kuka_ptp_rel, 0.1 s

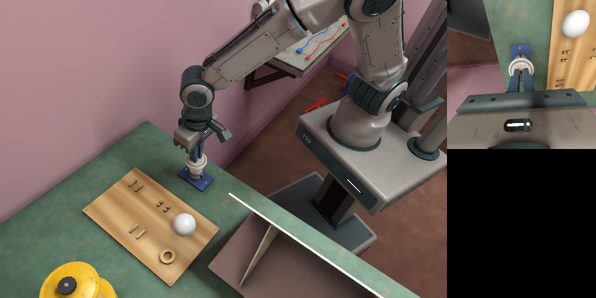R joints -5 33 -25 107 19 45 -141, 532 -120 98, -1 0 -100, 93 37 -1, 8. Torso joints 494. Camera 791 342 738, -39 -53 -75, -85 52 9

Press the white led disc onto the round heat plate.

PTP_REL {A1 0.08, A2 0.19, A3 0.12, A4 0.05, A5 0.08, A6 -0.23, A7 -0.05}
GRIP(0.0)
